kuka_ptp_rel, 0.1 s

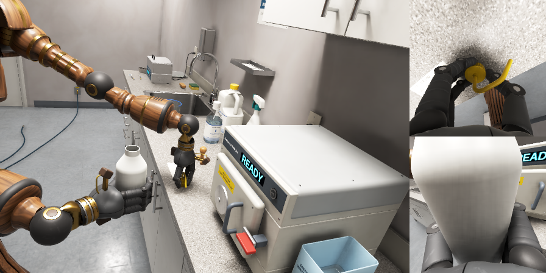R joints 51 -10 28 87 -67 -11, 748 107 184, 24 97 -1, 97 -24 0, 19, tips 0 -23 142, 23 14 144, 0 14 144, -23 14 144. L joints 60 14 22 7 -82 80, 712 406 18, 0 0 -100, 7 -100 0, 34, tips 0 22 145, 23 -11 146, 0 -30 146, -23 -15 147. Torso joints 874. Camera 1107 -411 626, -34 85 -41, 89 43 14

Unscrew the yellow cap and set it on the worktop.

R: PTP_REL {A1 0.06, A2 0.00, A3 -0.13, A4 0.04, A5 -0.01, A6 -0.07}
R: GRIP(4.7)
L: PTP_REL {A1 -0.04, A2 0.01, A3 0.07, A4 0.00, A5 -0.04, A6 0.02}
L: GRIP(37.2)
L: SET_thumb({thumb_x 0.0, thumb_y 1.7, thumb_z 0.3})
L: SET_index({index_x 0.0, index_y -1.7, index_z 0.0})
L: SET_middle({middle_x 0.0, middle_y -1.4, middle_z 0.1})
L: SET_ring({ring_x 0.0, ring_y -1.6, ring_z 0.3})
